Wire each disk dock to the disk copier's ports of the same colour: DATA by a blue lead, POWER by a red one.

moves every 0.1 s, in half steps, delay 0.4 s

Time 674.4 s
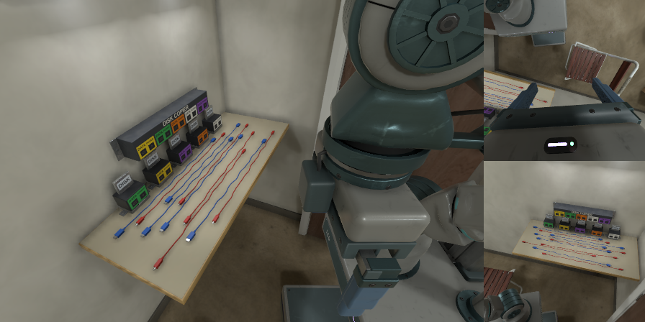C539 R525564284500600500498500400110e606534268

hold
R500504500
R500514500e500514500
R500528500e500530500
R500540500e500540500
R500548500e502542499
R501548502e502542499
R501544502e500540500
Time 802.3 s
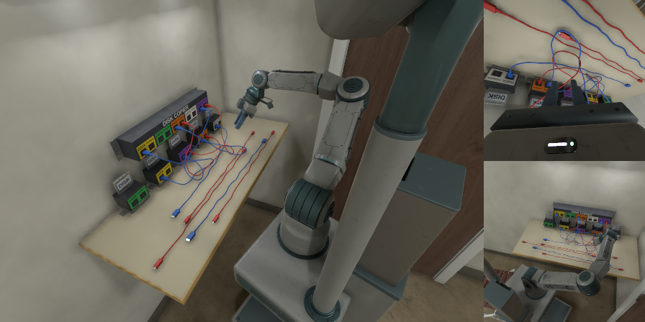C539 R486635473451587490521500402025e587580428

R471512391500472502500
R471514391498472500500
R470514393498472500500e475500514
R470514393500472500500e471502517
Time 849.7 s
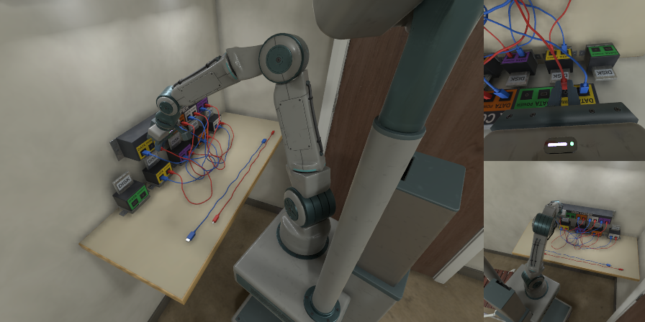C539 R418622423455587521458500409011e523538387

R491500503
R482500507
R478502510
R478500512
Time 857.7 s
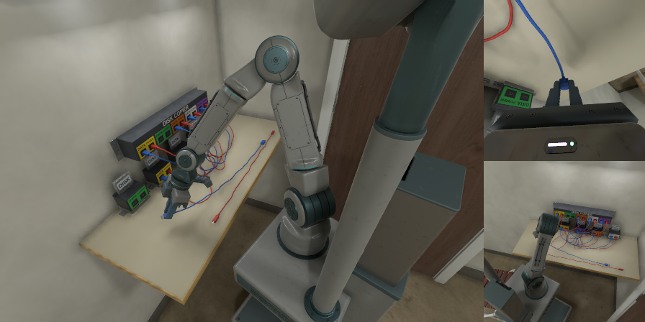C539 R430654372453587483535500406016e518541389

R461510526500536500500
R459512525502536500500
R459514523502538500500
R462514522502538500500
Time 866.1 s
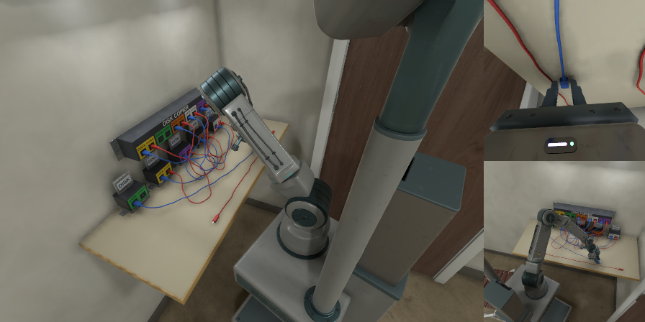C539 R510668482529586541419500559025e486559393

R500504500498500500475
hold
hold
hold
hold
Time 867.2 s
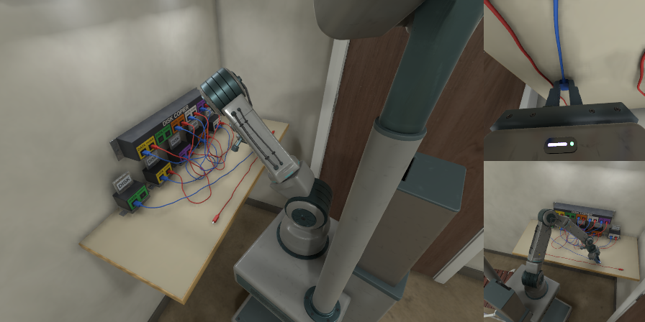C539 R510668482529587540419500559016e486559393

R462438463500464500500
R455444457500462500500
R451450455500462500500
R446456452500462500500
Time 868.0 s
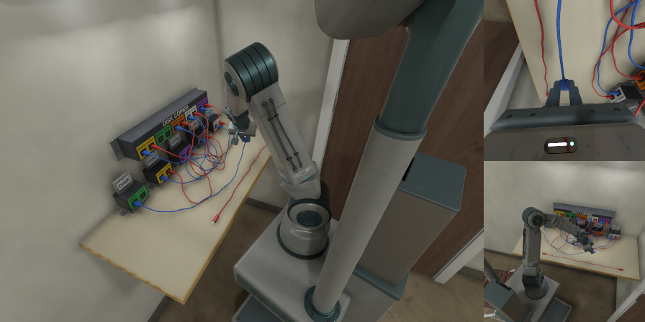C539 R496645468508586550401500516016e507540372

R436468450498462500500
R436468450500462500500
R435470452500462500500
R435470452500462500500
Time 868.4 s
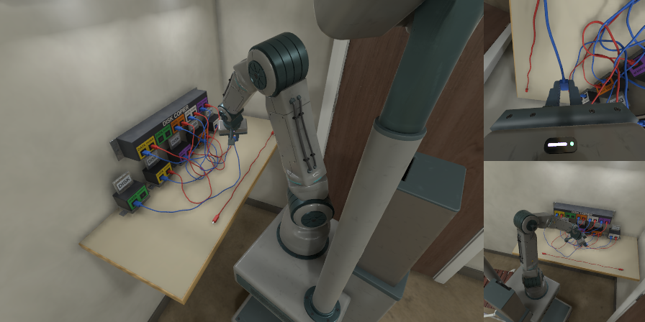C539 R482637457494587550401500487016e520535366

R435470452500462502500
R435470452500462502500
R433472454500464500500
R428474459500464500500
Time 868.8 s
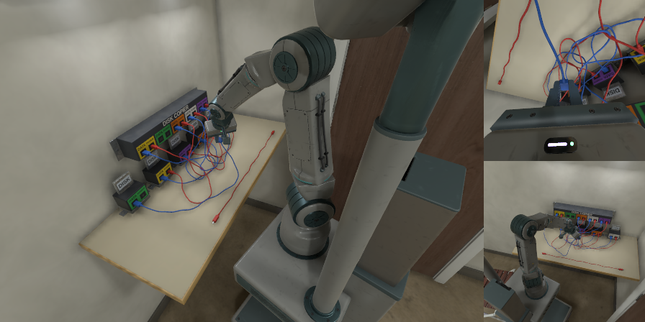C539 R468631446480587546409501459016e530533364

R425478462500462500500
R424484472498462500500
R420490484498462500500
R418496496500462502500
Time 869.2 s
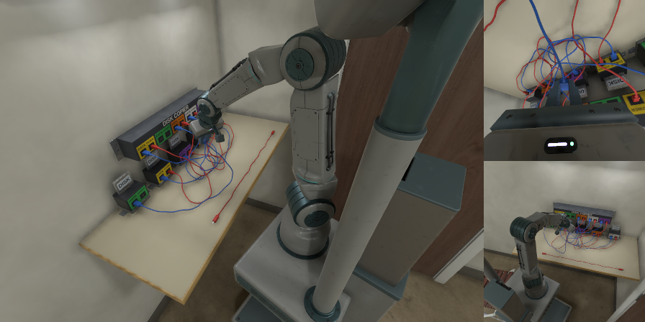C539 R453624436468586539424500435016e532533364

R422500506500464502500
R434500515500472500500
R451502516500484500500
R472500509500492502500
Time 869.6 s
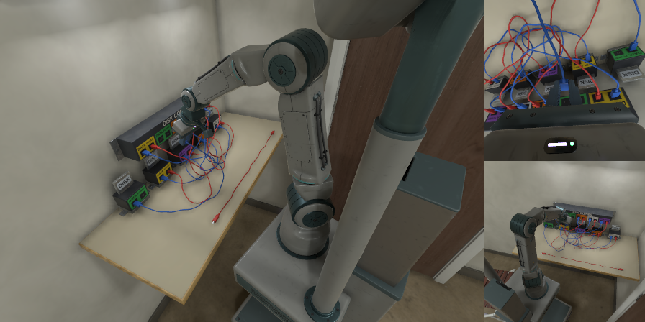C539 R436622432458587527445500416016e521535364

R489498506
hold
hold
hold
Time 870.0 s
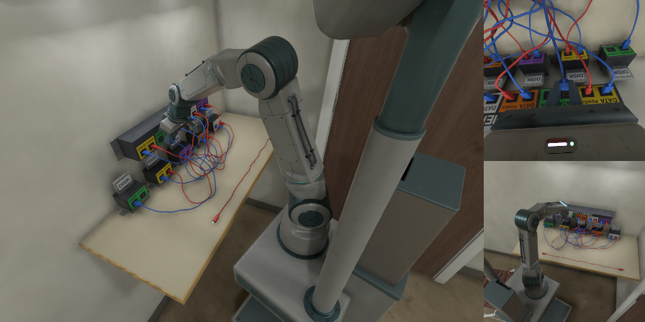C539 R424622434455587521458500409016e511538368

R500500500
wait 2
R491500505
R482502509
R476502510
R476500510
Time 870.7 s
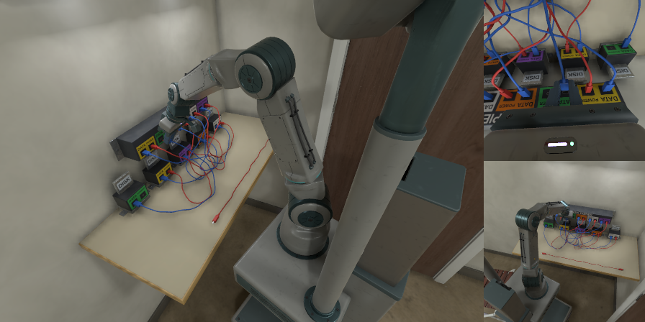C539 R424622435454586521458499409016e511538368

R478500510502500500500
R478500512
R480500511
hold
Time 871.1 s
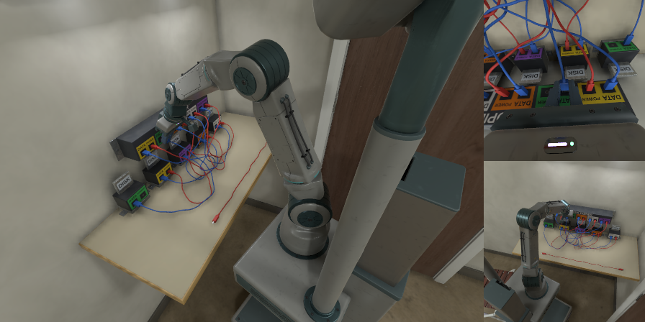C539 R421622436455587520458499409016e507540369

R491500505
R500500500
R502500500
hold
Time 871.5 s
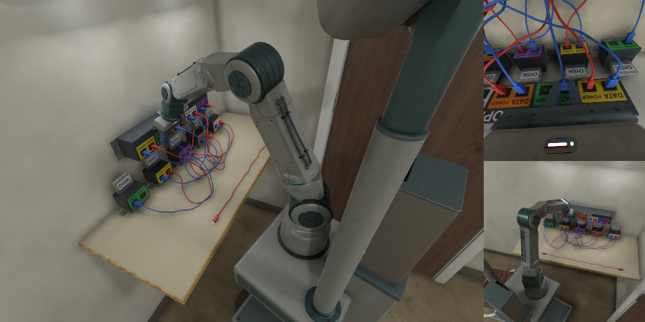C539 R419622437456588520458500409016e505541370

hold
R500500500500500500510
R500500500500500500509
hold
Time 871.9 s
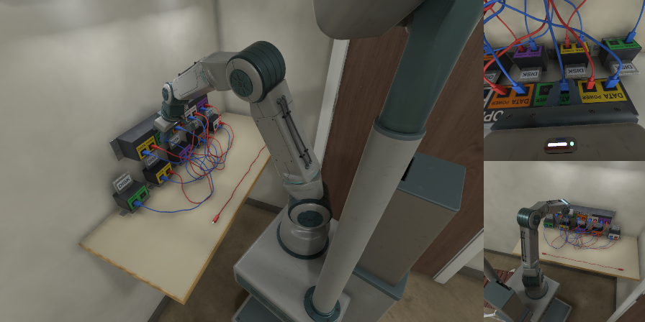C539 R419622437455587521458500409016e507540369

hold
R504496499
R511488494500498500500
R525484486500492500500
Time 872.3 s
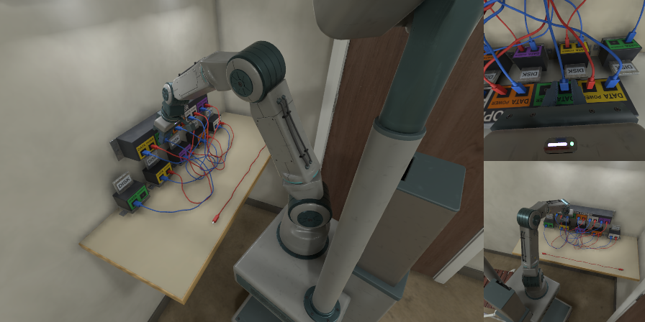C539 R419622437455587521458500409025e506540369

R541484477500482500500
R552490471500472500500
R557500467500466500500
R555512463498464500500
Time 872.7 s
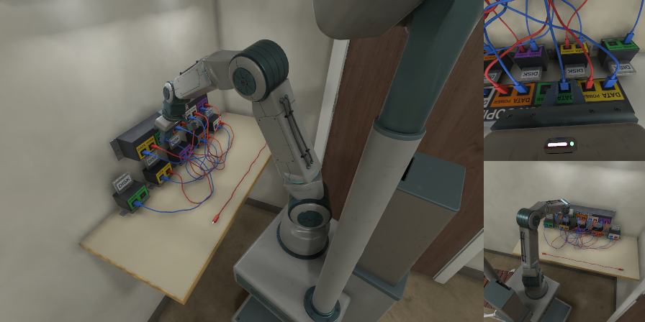C539 R422620435454586520461500408025e510538369

R554520461498464500500
R552522458500464500500
R550524458500462500500
R548528456498462498500
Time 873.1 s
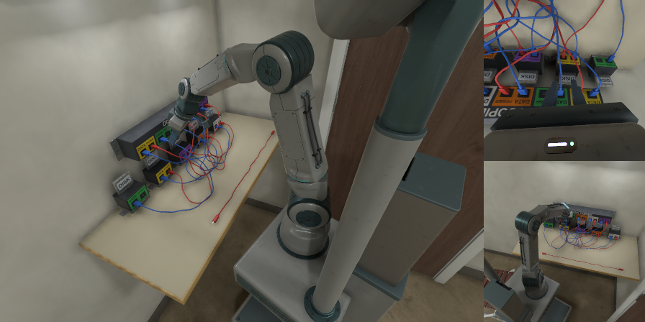C539 R434620428450586508483500401025e522535368

R545530455498464498500
R541532452500464500497
R541532452500462500500
R539532452500462500500
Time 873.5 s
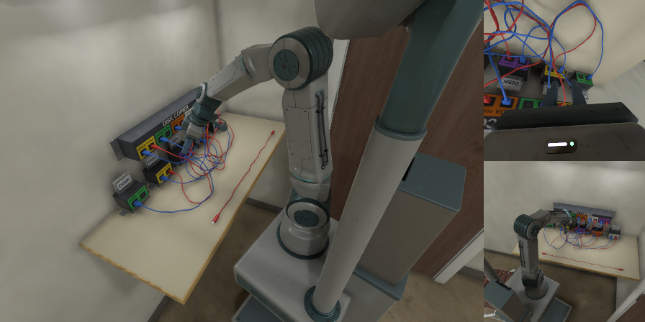C539 R445625419450586494511500401025e529534367

R535534449500464500500
R536536447500464498500
R535536449498462498500
R535536451498462500500
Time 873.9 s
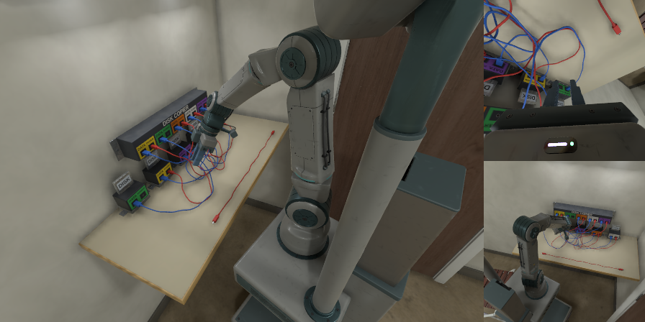C539 R454633409453586481539500408022e532533367

R533536449500464500500
R533536449500464500500
R531538451500462500500
R527542452500464498500
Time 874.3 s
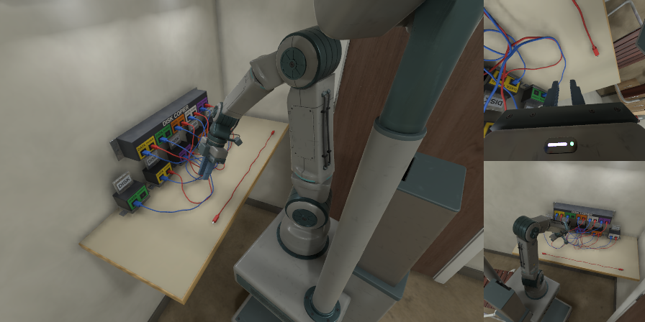C539 R462641397461586468563500422022e531533367

R523546453500464498500
R516546458500468500500e454510506
R508548469498478500500
R503538480500488500500
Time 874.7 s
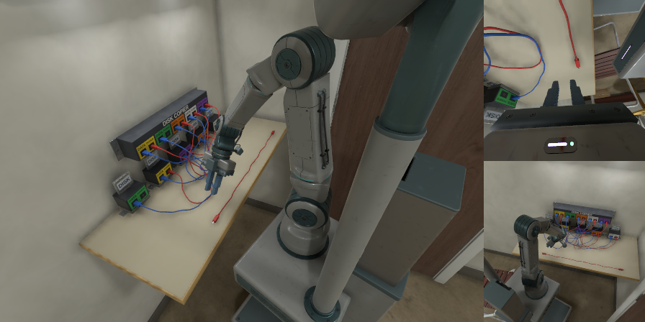C539 R468649387471587459582500442022e528534368

R501520492
R500506498
R500502500500500500500
hold
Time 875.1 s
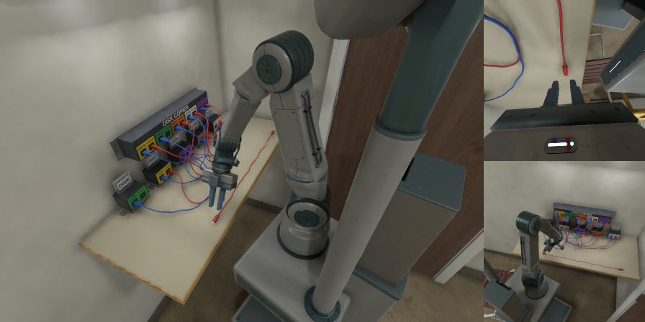C539 R470659379479587455591500458022e518536370

hold
R499522496
R497542493
R495540493
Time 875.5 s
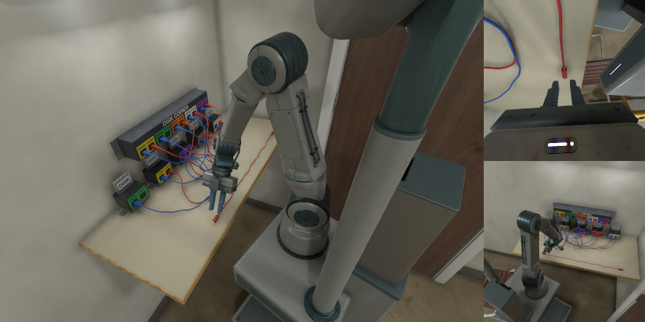C539 R471660379479587455591500458022e517536370

R499526496
R501516496
R498512498
R500508500
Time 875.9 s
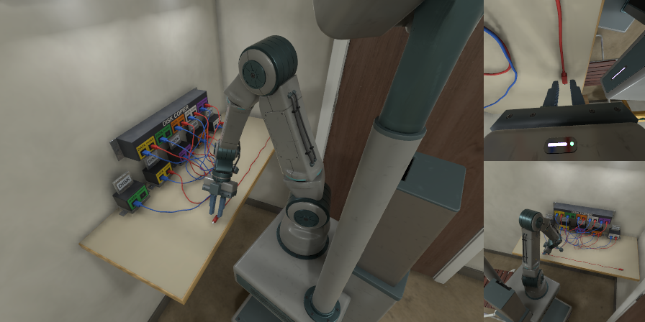C539 R470666378479587455591500458022e511539373

hold
R500504500500500500478
hold
hold
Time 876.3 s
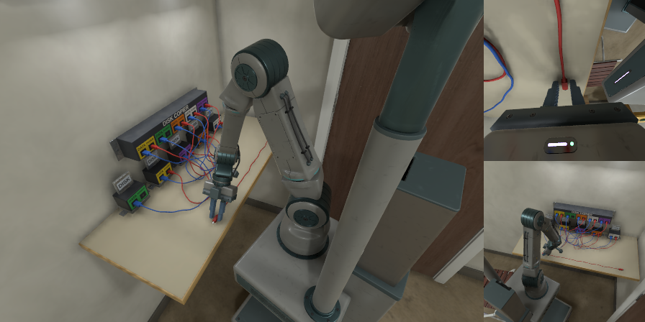C539 R470669377479587455591500458022e509540374

hold
hold
hold
R498494502
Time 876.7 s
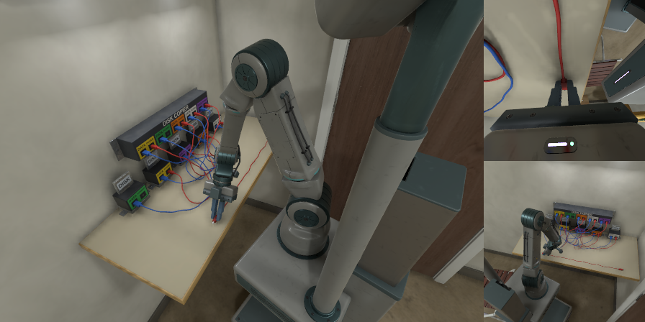C539 R470669377479586454591500458011e509540374

R494484501500504500500
R488468500500514500500
R480458498500524500500
R468458498500532500500
R457466501500536500500
R451476501500536500500
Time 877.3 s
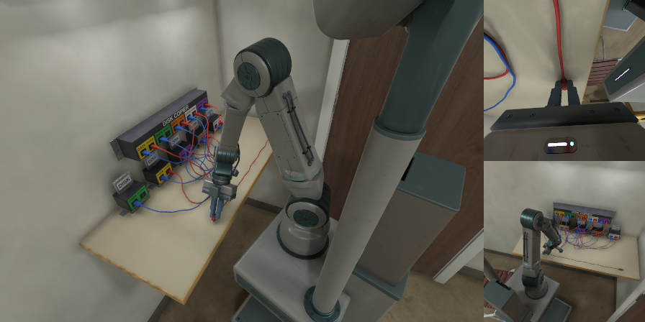C539 R469665378477586455589500454011e512538372

R447482503500536500500
R446488507500538500500
R445492511502538500500
R447496515502538500500
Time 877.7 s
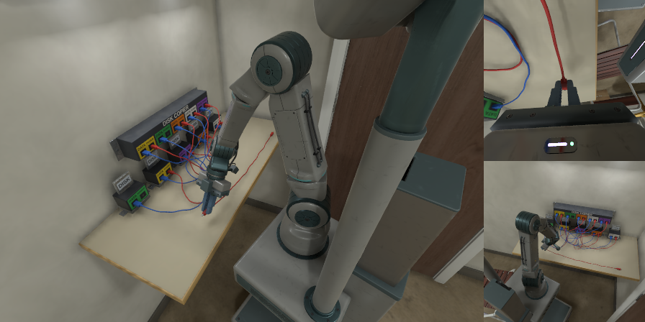C539 R460658377467587463574500433011e520535368

R446498517500536502500
R447500521500536502500
R447500523500538500500
R447502521500538500500
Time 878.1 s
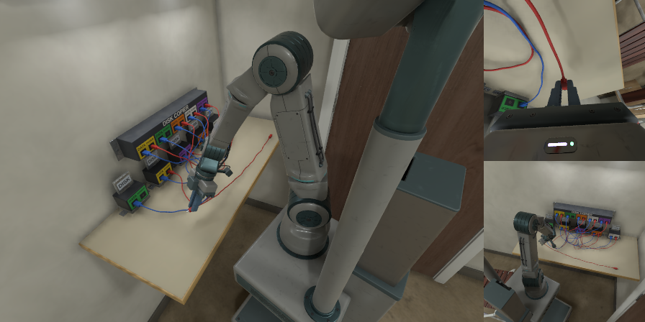C539 R448656379458587474552500415011e519535366

R449502521502536500500
R449504522502536500500
R449504523500538502500
R449504523500538502500e463514481
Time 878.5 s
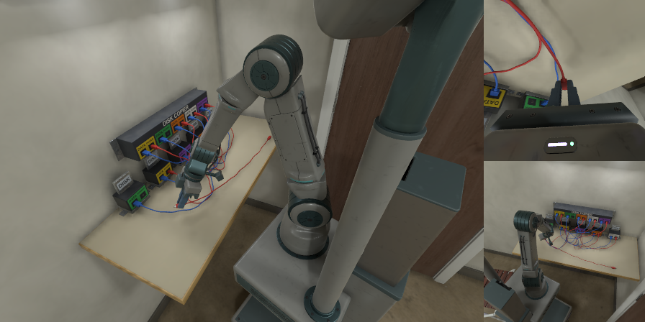C539 R436656384452587487526499403011e513537366

R451504524502536500500
R449508522502536500500
R451510524500538500500
R453512524500536500500
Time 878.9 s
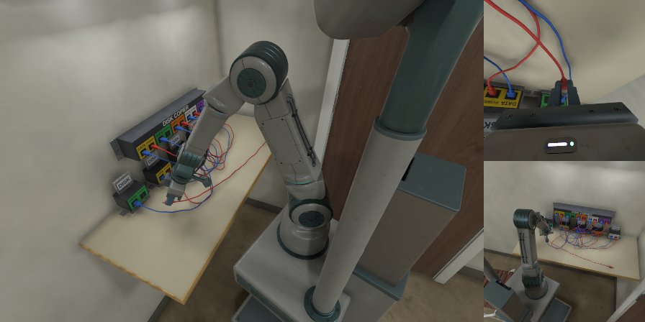C539 R425657389450586501498499400011e506540363

R454512520500534500500
R458510519502526500500
R464508518502516502500
R478504512500508502500
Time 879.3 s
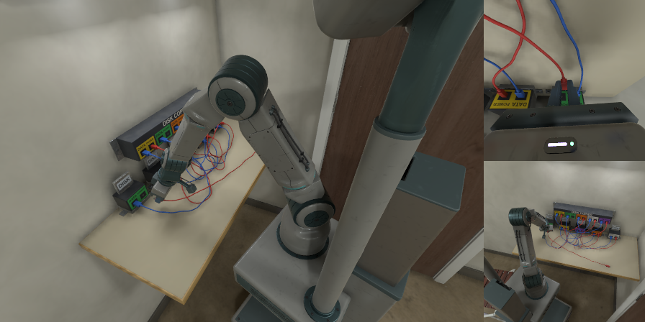C539 R414659394452587514471500404011e495545355

R491502506
hold
hold
R500498502
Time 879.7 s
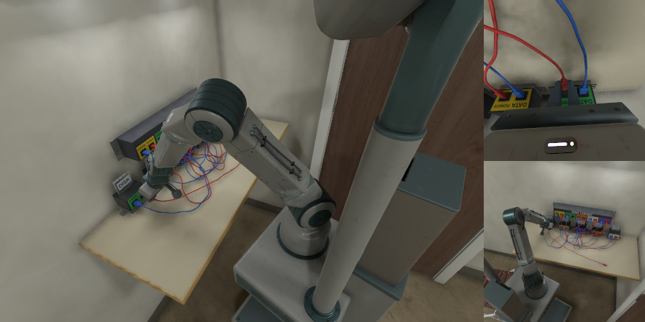C539 R407661398454586521458500409011e486551348

hold
R500500500
hold
hold
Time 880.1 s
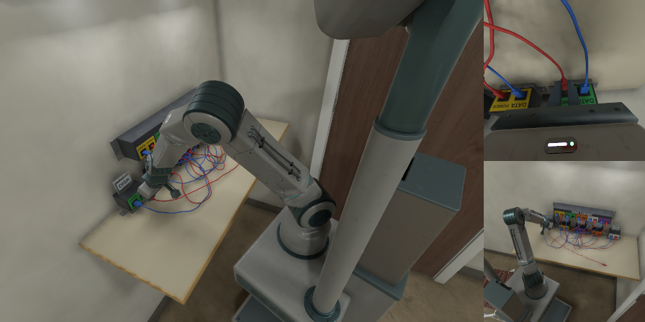C539 R406661398454586521458500409011e486551348

hold
R491500503
R482500507
R478500510
R478500510
R478500510
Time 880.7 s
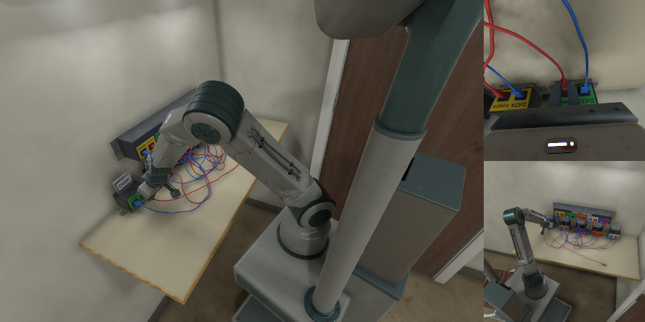C539 R406661398454586521458500409011e486552348

R476502512
R480502509
hold
R493502503
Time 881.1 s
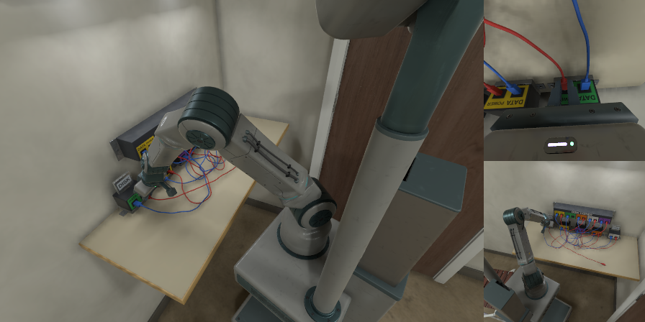C539 R402661399455587521458500409011e482554347

R500502500
R502502498
hold
hold
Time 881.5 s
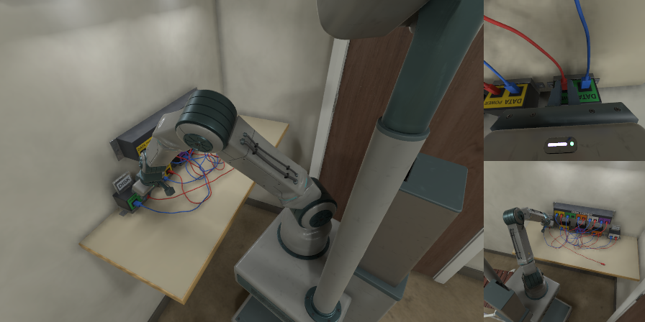C539 R402661400455587521458500409011e482555347

R502502500500500498510
R502502500500500498509
hold
hold
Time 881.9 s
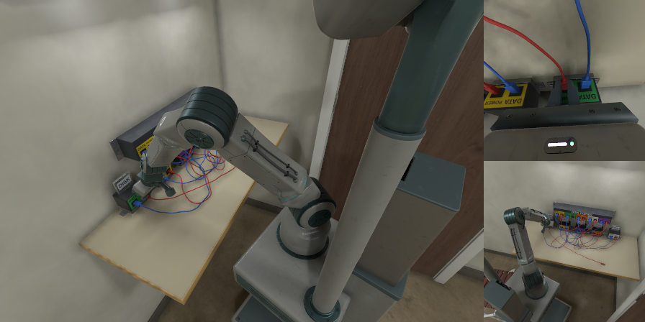C539 R402661400454586521458500409011e483554348

R505492497
R513482494500502500500
R533466488500508500500
R557448478500518500500e554474438
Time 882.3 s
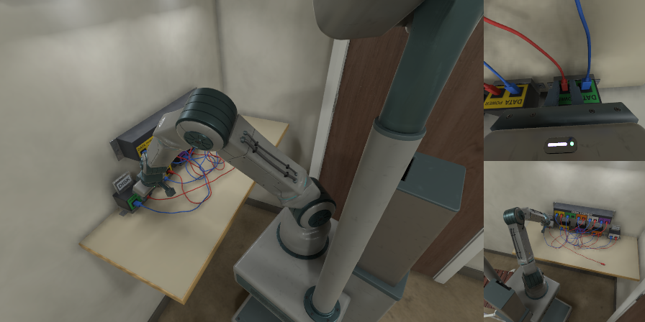C539 R402661400455587521458500409020e482554347

R574434472500526500500e570474415
R582430472500532500500e578482406
R587432481502534500500e578492404
R592434488502536500500e575500408
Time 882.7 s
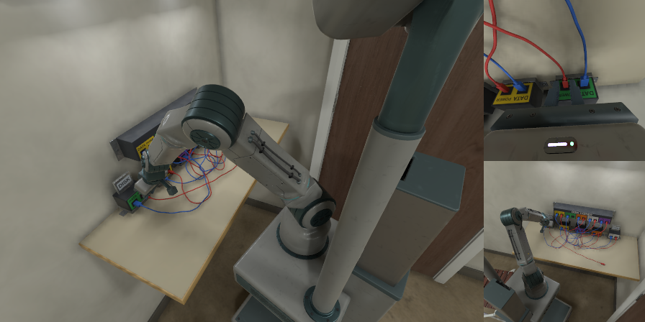C539 R409654397456587524452500412020e490550340

R597444501500536500500e565508420
R600458522500536500500
R596476543500536498500
R590492565500536498500
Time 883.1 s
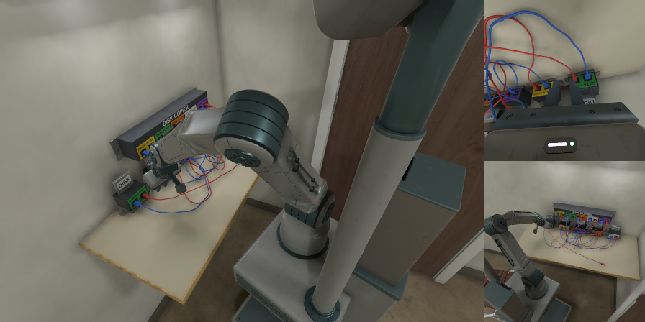C539 R428639392463586534432500427020e507547321

R581506579502534498500
R576516587502534498500
R574518588500536500500
R571518590500534500500
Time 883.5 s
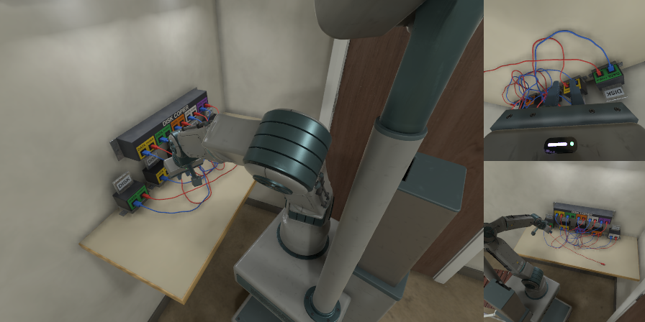C539 R449634401473587542415499447020e514549312

R571518590500534500500
R571518590500534498500
R570518588500534498500
R570518588500534500500
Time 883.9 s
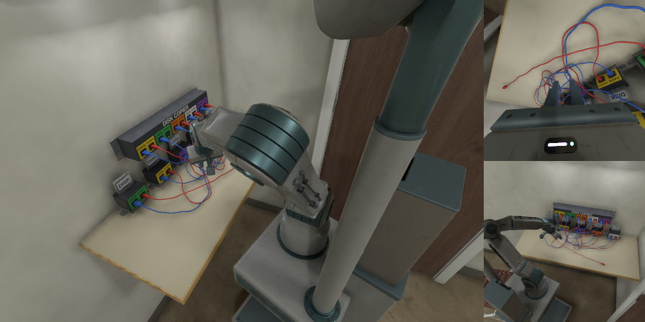C539 R465637420485587548404500471020e505549320

R570518588502534500500
R569518590502534500500e447518580
R569518590500534500500e446524588
R569520590500534500500
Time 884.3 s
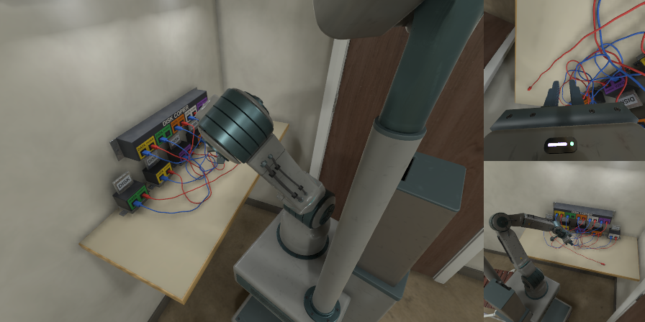C539 R480641440498587550400500496020e494549335

R570522588500534500500
R570524588500534500500
R568528587500534500500
R564532585500534500500
